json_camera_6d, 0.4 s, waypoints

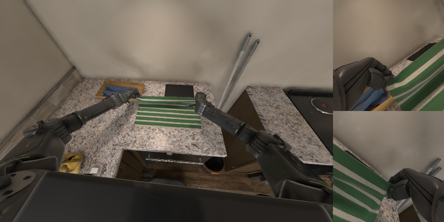R 211 -79 776, 9 19 98, 18 -97 18, 0, tips 9 47 99, 19 41 103, 3 51 106, -10 41 102, -23 43 92. L -201 -103 789, 32 22 92, -18 97 -17, 0, tips 14 -45 101, 20 -48 107, 3 -45 105, -10 -39 102, -23 -41 92. Base. Head 6 54. Camera 1605, 0 -58 -81
{"right": {"position": [0.211, -0.079, 0.776], "rotation": [-0.980, -0.159, 0.119, 0.178, -0.968, 0.177], "gripper": 0.000, "thumb": [0.009, 0.047, 0.099], "index": [0.019, 0.041, 0.103], "middle": [0.003, 0.051, 0.106], "ring": [-0.010, 0.041, 0.102], "little": [-0.023, 0.043, 0.092]}, "left": {"position": [-0.201, -0.103, 0.789], "rotation": [0.930, 0.107, -0.352, -0.177, 0.969, -0.174], "gripper": 0.000, "thumb": [0.014, -0.045, 0.101], "index": [0.020, -0.048, 0.107], "middle": [0.003, -0.045, 0.105], "ring": [-0.010, -0.039, 0.102], "little": [-0.023, -0.041, 0.092]}, "base": [0.000, 0.000, 0.000], "head": [0.100, 0.948]}

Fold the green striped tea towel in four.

{"right": {"position": [0.212, -0.044, 0.761], "rotation": [-0.980, -0.159, 0.116, 0.173, -0.978, 0.119], "gripper": 0.000, "thumb": [0.017, 0.066, 0.086], "index": [0.016, 0.027, 0.096], "middle": [0.004, 0.038, 0.100], "ring": [-0.010, 0.041, 0.102], "little": [-0.023, 0.044, 0.092]}, "left": {"position": [-0.200, -0.069, 0.774], "rotation": [0.927, 0.125, -0.353, -0.171, 0.980, -0.103], "gripper": 0.000, "thumb": [0.018, -0.068, 0.085], "index": [0.016, -0.025, 0.096], "middle": [0.004, -0.036, 0.101], "ring": [-0.010, -0.039, 0.102], "little": [-0.023, -0.041, 0.092]}, "base": [0.000, 0.000, 0.000], "head": [0.100, 0.948]}
